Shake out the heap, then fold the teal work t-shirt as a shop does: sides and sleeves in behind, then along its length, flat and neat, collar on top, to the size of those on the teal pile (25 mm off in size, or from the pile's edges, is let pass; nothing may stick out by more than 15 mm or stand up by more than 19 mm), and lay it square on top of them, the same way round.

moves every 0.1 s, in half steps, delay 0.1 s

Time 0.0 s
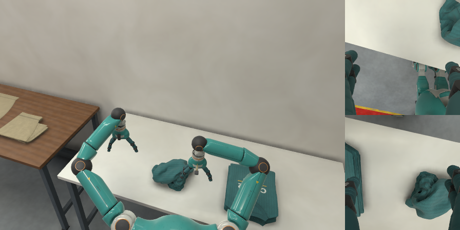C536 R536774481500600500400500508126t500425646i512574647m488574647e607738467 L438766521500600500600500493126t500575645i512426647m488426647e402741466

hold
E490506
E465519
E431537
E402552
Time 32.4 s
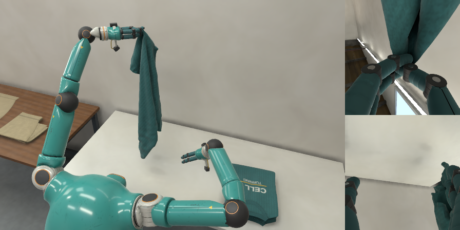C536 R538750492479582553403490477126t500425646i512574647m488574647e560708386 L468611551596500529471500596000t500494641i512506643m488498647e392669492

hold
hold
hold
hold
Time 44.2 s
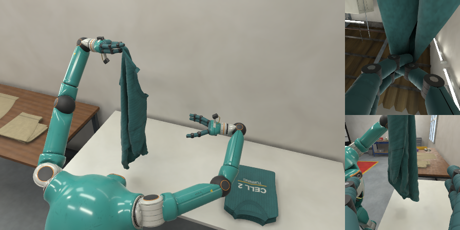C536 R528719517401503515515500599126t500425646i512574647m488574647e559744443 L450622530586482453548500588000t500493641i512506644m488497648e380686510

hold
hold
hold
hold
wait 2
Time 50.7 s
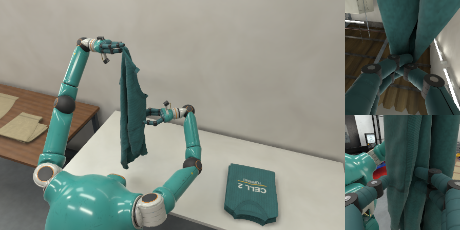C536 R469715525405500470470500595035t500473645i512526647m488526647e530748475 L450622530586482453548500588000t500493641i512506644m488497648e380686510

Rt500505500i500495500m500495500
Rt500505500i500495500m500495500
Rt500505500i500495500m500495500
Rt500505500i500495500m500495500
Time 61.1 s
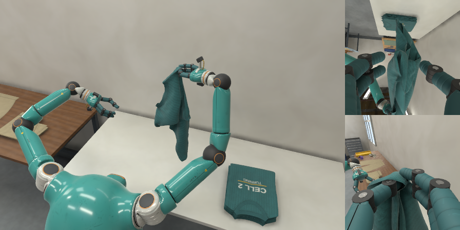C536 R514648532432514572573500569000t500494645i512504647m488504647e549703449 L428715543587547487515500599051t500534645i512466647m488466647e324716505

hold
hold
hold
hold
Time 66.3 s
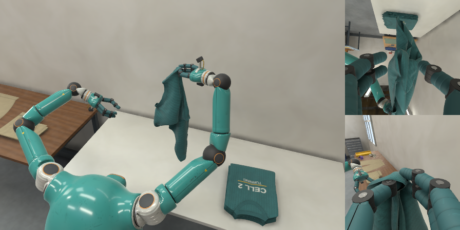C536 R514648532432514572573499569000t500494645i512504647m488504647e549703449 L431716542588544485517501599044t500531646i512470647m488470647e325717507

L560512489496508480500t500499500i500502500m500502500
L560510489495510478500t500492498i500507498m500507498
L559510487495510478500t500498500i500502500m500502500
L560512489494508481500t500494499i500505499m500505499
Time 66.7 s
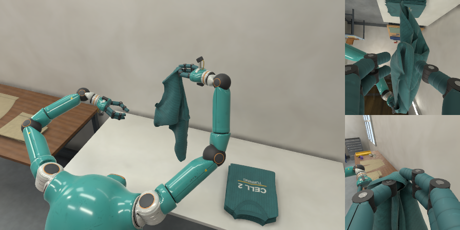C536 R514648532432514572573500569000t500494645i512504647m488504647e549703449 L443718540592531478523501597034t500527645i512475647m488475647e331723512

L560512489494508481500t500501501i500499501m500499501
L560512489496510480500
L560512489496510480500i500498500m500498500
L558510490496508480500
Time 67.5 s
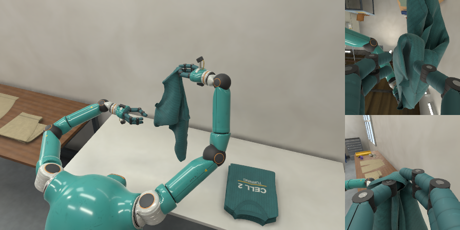C536 R514648532432514572573500569000t500494645i512504647m488504647e549703449 L467721535594505465535500594031t500525646i512476646m488476646e349740522

hold
hold
L509500495
L520500491
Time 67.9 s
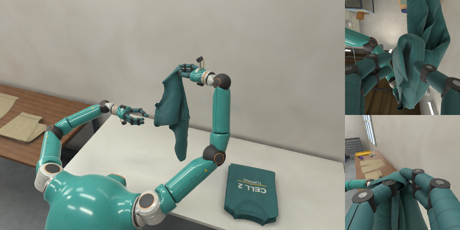C536 R514648532432514572573499569000t500494645i512504647m488504647e549703449 L467722535594504465535500594031t500525646i512476646m488476646e349741522

L533500485
L543502482
L546502479
L546500479
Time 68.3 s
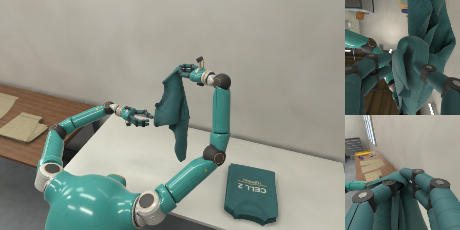C536 R514648532432514572573500569000t500494645i512504647m488504647e549703449 L475722532594504465535500594031t500525646i512476646m488476646e354740523

L546502481
L544502481
L537502484
L524500490
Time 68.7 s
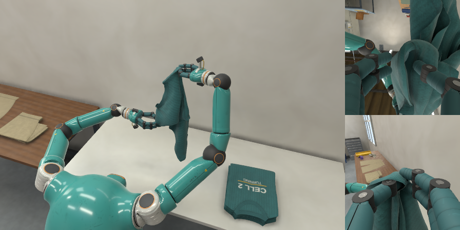C536 R514648532432514572573500569000t500494645i512504647m488504647e549703449 L485722527594504465535500594031t500525646i512476646m488476646e361740524

L513500494
L504500499
hold
hold
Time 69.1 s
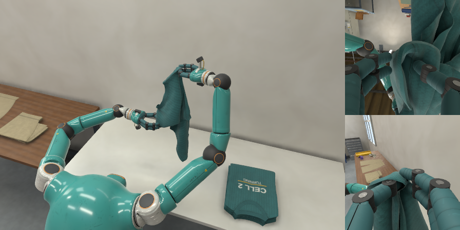C536 R514648532432514572573500569000t500494645i512504647m488504647e549703449 L487722526594504465535500594031t500525646i512476646m488476646e364739525

hold
Lt500496500i500503500m500503500
Lt500495500i500504500m500505500
Lt500495500i500504500
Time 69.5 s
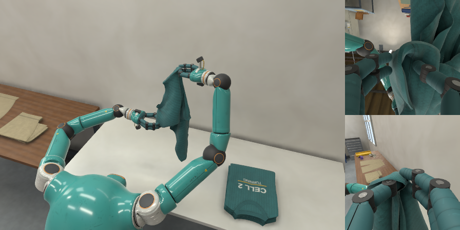C536 R514648532432514572573500569000t500494645i512504647m488504647e549703449 L487722526594504465535500594028t500523646i512478646m488478646e364739525

Lt500495500i500504500m500505500
Lt500495500i500504500m500505500
Lt500495500i500504500m500505500
Lt500495500i500504500m500505500
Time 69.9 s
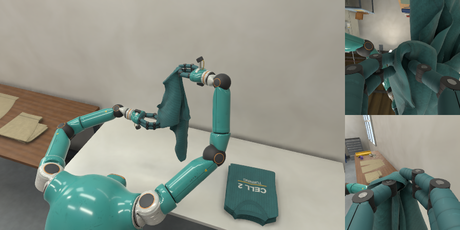C536 R514648532432514572573500569000t500494645i512504647m488504647e549703449 L487722526594504465535500594017t500517646i512482646m488484646e364739525

Lt500495500i500504500m500505500
Lt500495500i500504500m500505500
Lt500495500i500504500m500505500
Lt500495500i500505500m500505500
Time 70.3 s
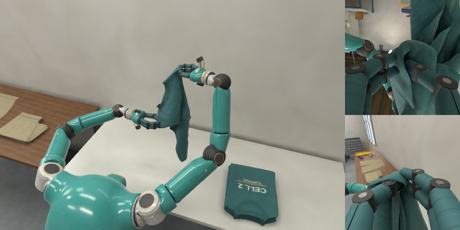C536 R514648532432514572573500569000t500494645i512504647m488504647e549703449 L487722526594504465535500594006t500511646i512487646m488489647e364739525

Lt500495500i500505500m500505500
Lt500495500i500505500m500505500
Lt500494500i500505500m500506500
Li500505500m500507499
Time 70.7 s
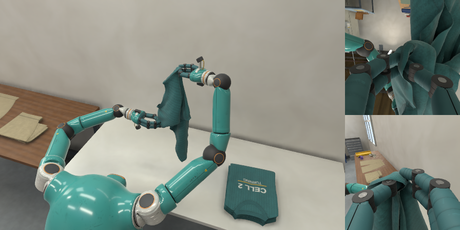C536 R514648532432514572573500569000t500494645i512504647m488504647e549703449 L487722526594504465535500594000t500507646i512491647m488493648e364739525

Lt500498499i500506500
Li500507499m500504498
Lt500492497i500504498m500506497
Lt500486494i500507496m500510496
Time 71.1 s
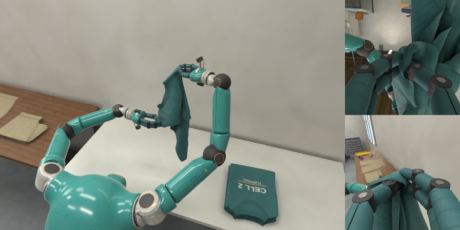C536 R514648532432514572573500569000t500494645i512504647m488504647e549703449 L487722526594504465535500594000t500507647i512494648m488494648e364739525

Lt500481491i500511494m500514494
Lt500480490i500514493m500516493
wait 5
R502504499 L487494504
R501510497501498502500 L471486509
R501516496501496502500 L456474512
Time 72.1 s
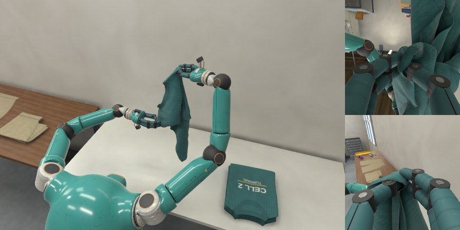C536 R514648532432514572573500569000t500494645i512504647m488504647e549703449 L486722527594504465535500594000t500505647i512494647m488495648e363739525

R501520496501496502500 L445466513
R503520495503496501500 L442462517501502502500
R503520495503494501500 L444462516
R501522496500494500500 L448458515501500502500e465468488
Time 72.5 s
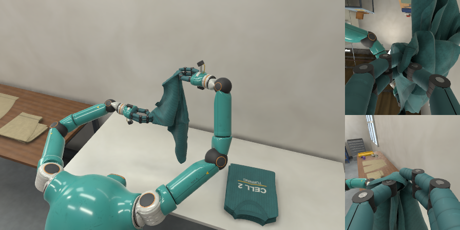C536 R514652531430512570571500571000t500494645i512504647m488504647e551707448 L476715530594505465535500594000t500505647i512494647m488495648e355736523

R501522496500494500500 L452456514501500502500
R500518494503494501500 L455454510
R499522498501494502500t500528482 L461456510501500502500
R499522498501494502500 L467452509
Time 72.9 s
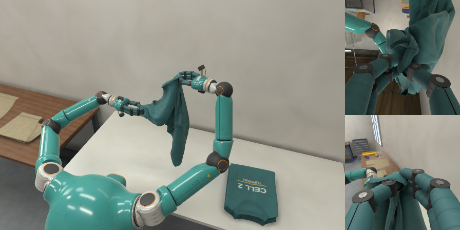C536 R514657530427511567567499574000t500494645i512504647m488504647e553712448 L465706533593506465535500594000t500505647i512494647m488495648e348729521

R498520494501494502500 L470450505
R498522494500494500500 L474450504
R498520494502492499500 L476446504
R496520495503492501500 L478442503
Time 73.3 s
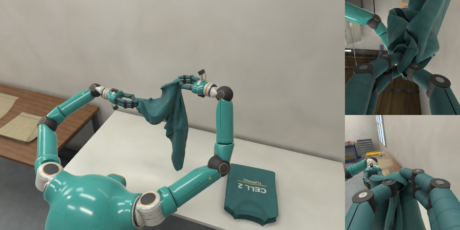C536 R514662529424510564564500577000t500494645i512504647m488504647e555716447 L458695534593507465535500594000t500505647i512494647m488495648e346724520

R497522497501492502500 L478440503499500498500
R496522495501492502500 L480438502
R494520494501492502500e505514496 L480436502499500498500
R492522496500492500500e503512497 L484434501
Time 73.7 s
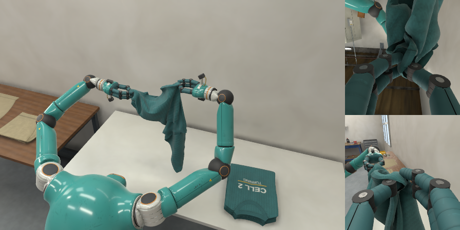C536 R513666528420508559560500580000t500494645i512504647m488504647e556721447 L453682535593506465535500594000t500505647i512494647m488495648e347718519

R494520496500492500500e503514501 L485434501499500498500
R494520496501492502500e503518503 L489436499
R492518496501492502500 L492436501499500498500
R492512494501490502500 L492430496499500496500
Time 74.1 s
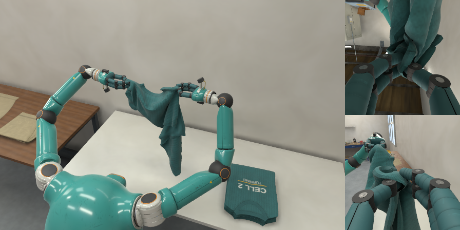C536 R512671527417508555555500584000t500494645i512504647m488504647e557724447 L450668536594505465535500594000t500505647i512494647m488495648e350710518

R492514494501490502500 L494436496499500496500
R490514495501492502500 L499438496499500496500
R487514498501490502500 L501436496498502494500
R487510498501490502500 L501436496498502494500
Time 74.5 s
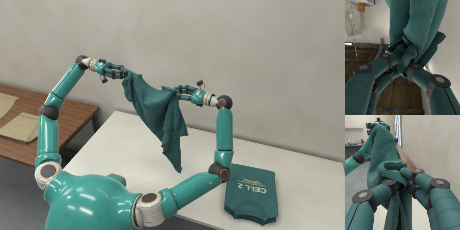C536 R510674526413506549549500587000t500494645i512504647m488504647e557727448 L449654535593502465535500593000t500505647i512494647m488495648e355703516

R485510499501490502500 L501436496498502494500
R482510497502490499500 L501436496498502494500
R480510498502490499500 L503436495498502492500
R479508500501490502500 L506436494
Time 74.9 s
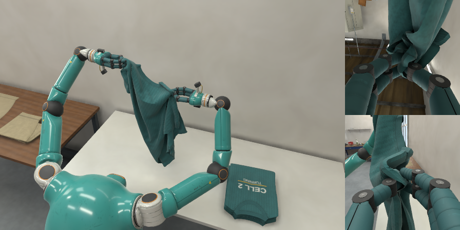C536 R506676525410505542542500591000t500494645i512504647m488504647e555729451 L449640534593498463537500593000t500505647i512494647m488495648e363695514

R479508500501490502500 L508438493496500495500
R483506499501492502500 L508448493496502495500
R487504500 L505464496
R492502501500498500500 L504480499499500498500
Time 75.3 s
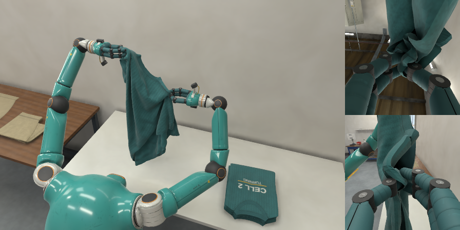C536 R502678525407503536536499593000t500494645i512504647m488504647e554731453 L450627533592494462538500592000t500505647i512494647m488495648e374685510

hold
hold
hold
hold
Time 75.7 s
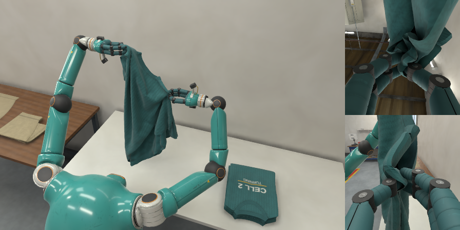C536 R501678525406503535535499594000t500494645i512504647m488504647e553731454 L451625532592493462538500592000t500505647i512494647m488495648e377683508

hold
hold
hold
hold
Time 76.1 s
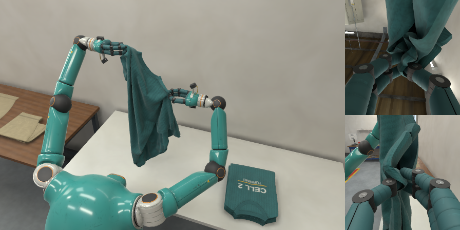C536 R501678525406503535535499594000t500494645i512504647m488504647e553731454 L451625532592493462538500592000t500505647i512494647m488495648e377683508

hold
hold
hold
hold
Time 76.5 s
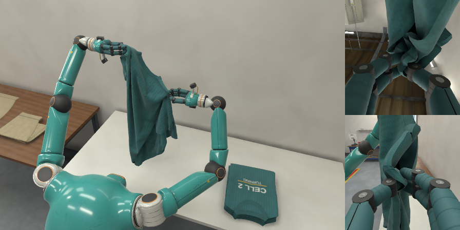C536 R501678525406503535535499594000t500494645i512504647m488504647e553731454 L451625532592493462538500592000t500505647i512494647m488495648e376683508

hold
hold
hold
hold
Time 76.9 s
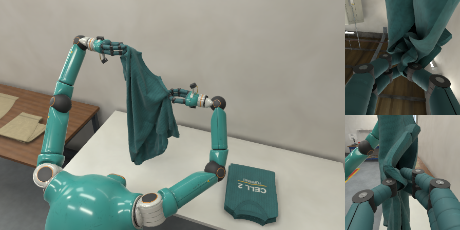C536 R501678525406503535535499594000t500494645i512504647m488504647e553731454 L451625532592493462538500592000t500505647i512494647m488495648e376683508

hold
hold
hold
hold
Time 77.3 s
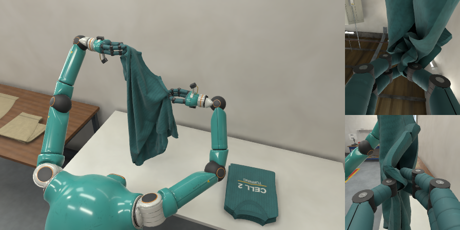C536 R501678525406503535535499594000t500494645i512504647m488504647e553731454 L451625532592493462538500592000t500505647i512494647m488495648e376683508

hold
hold
hold
hold
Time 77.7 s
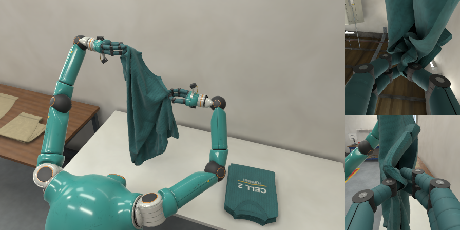C536 R501678525406503535535499594000t500494645i512504647m488504647e553731454 L451625532592493462538500592000t500505647i512494647m488495648e376683508

hold
hold
hold
hold
hold
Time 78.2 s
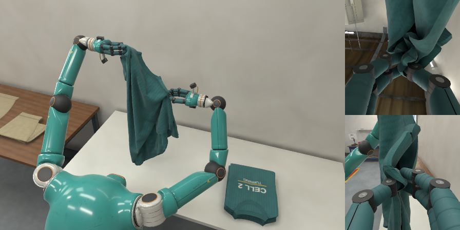C536 R501678525406503535535499594000t500494645i512504647m488504647e553731454 L451625532592493462538500592000t500505647i512494647m488495648e376683508

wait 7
Rt500527483i500479488m500478488
Rt500515490i500491493m500490493
Rt500492498i500510499m500510499
Rt500478500i500521500m500520500
Rt500475502i500524501m500524501
Ri500517501m500517501
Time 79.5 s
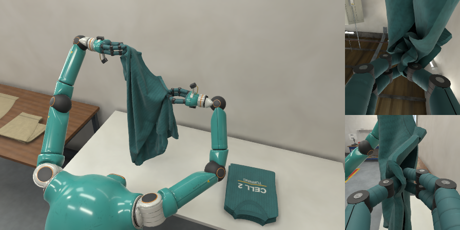C536 R501678525406503535535499594008t500487644i512512646m488512646e553731454 L451625532592493462538500592000t500505647i512494647m488495648e376683508

Rt500493500i500507500m500508500
Rt500499500m500502500
hold
hold
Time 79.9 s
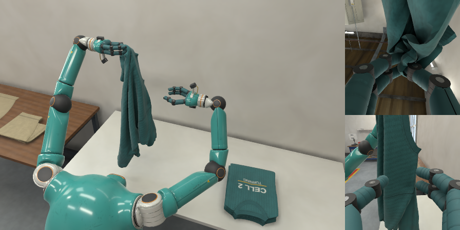C536 R501678525406503535535499594041t500470645i512528647m488528647e553731454 L451625532592493462538500592000t500505647i512494647m488495648e376683508

hold
hold
hold
hold
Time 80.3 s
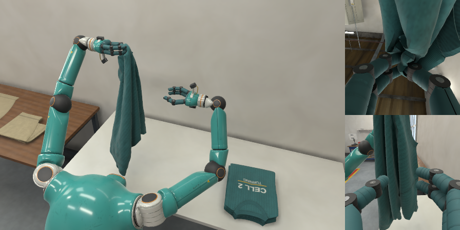C536 R501678525406503535535499594040t500471646i512528647m488528647e553731454 L451625532592493462538500592000t500505647i512494647m488495648e376683508

hold
hold
hold
R518502496500498500500
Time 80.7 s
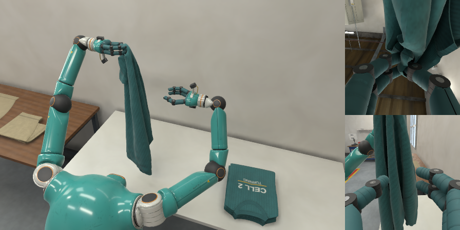C536 R501678525406503535535499594040t500471646i512528647m488528647e553731454 L451625532592493462538500592000t500505647i512494647m488495648e376683508

R535506491500496500500
R553512487500494500500
R558518485500492500500
R546522492500492500500
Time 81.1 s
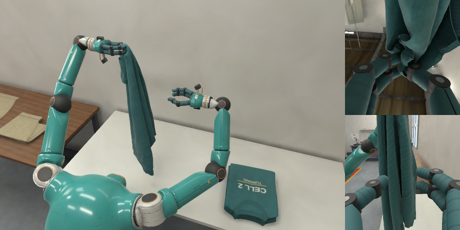C536 R507679523406503533533500594040t500471646i512528647m488528647e554732453 L451625532592493462538500592000t500505647i512494647m488495648e376683508

R527528498500490500500
R511534501500490500500
R503540503500490500500
R501546504500490500500
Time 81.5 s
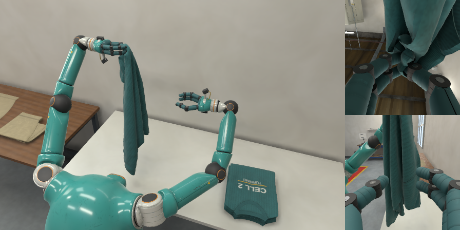C536 R514685522404503526526500596040t500471646i512528647m488528647e554734453 L451625532592493462538500592000t500505647i512494647m488495648e376683508

R499552504500490500500e500524500
R497560505499490498500
R496566506499490498500
R494572506500490500500
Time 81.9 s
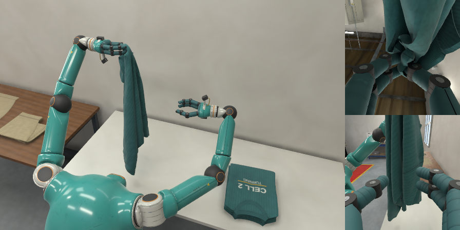C536 R514697523402503519519500598040t500471646i512528647m488528647e553739454 L451625532592493462538500592000t500505647i512494647m488495648e377683508

R494574506500492500500
R493564504500492500500
R495548504500494500500
R497526503
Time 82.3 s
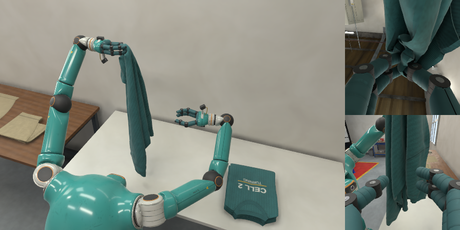C536 R513712523401503513513500599040t500471646i512528647m488528647e552748454 L451625532592493462538500592000t500505647i512494647m488495648e377683508

hold
hold
hold
L500500500
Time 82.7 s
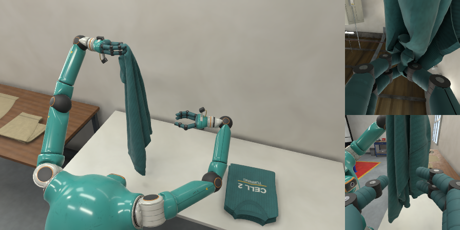C536 R512715524401503512512500599040t500471646i512528647m488528647e552750454 L451624532592493462538500592000t500505647i512494647m488495648e376683508

hold
hold
hold
hold
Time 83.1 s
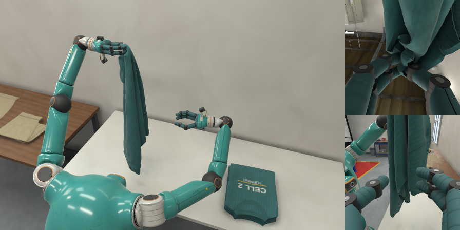C536 R512715524401503512512500599040t500471646i512528647m488528647e552750454 L451625532592493462538500592000t500505647i512494647m488495648e376683508

hold
hold
hold
hold
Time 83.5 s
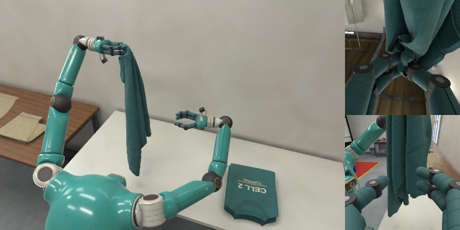C536 R512715524401503512512500599040t500471646i512528647m488528647e552750454 L451625532592493462538500592000t500505647i512494647m488495648e376683508

hold
hold
hold
hold
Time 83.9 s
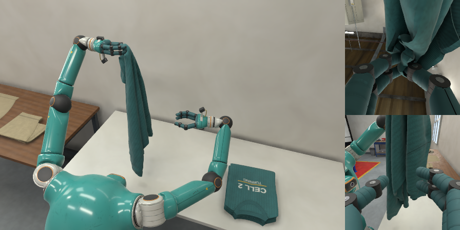C536 R512715524401503512512500599040t500471646i512528647m488528647e552750454 L451625532592493462538500592000t500505647i512494647m488495648e376683508

hold
hold
hold
hold
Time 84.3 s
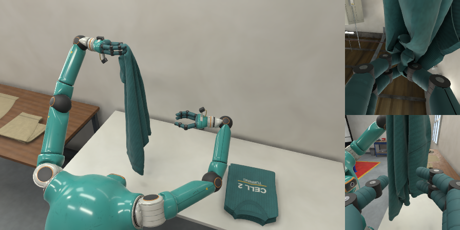C536 R512715524401503512512500599040t500471646i512528647m488528647e552750454 L451625532592493462538500592000t500505647i512494647m488495648e376683508

hold
hold
hold
hold
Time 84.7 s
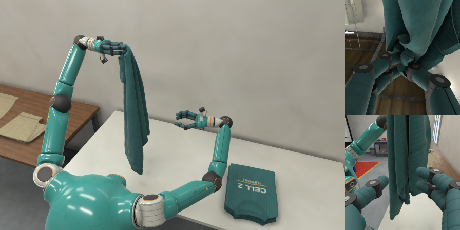C536 R512715524401503512512500599040t500471646i512528647m488528647e552750454 L451625532592493462538500592000t500505647i512494647m488495648e376683508

hold
hold
hold
hold
